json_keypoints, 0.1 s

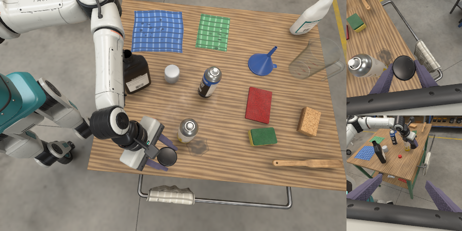R 344 -31 1220, 21 72 -66, 85 -47 -24, 128. L 594 401 987, 47 21 -86, 40 -92 -1, 59. Camera 616 382 1566, -20 20 -96, 65 76 3
{"right": {"points": [318.9, -117.5, 1299.2, 281.2, 3.7, 1237.9, 406.9, -65.7, 1201.9]}, "left": {"points": [537.2, 375.9, 1089.3, 609.5, 365.2, 986.3, 578.0, 437.3, 986.8]}}

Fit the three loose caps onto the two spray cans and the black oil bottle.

{"right": {"points": [318.7, -117.4, 1299.3, 281.1, 3.8, 1237.9, 406.7, -65.7, 1202.0]}, "left": {"points": [540.0, 381.0, 1136.0, 611.5, 375.9, 1033.0, 579.4, 441.5, 1033.4]}}
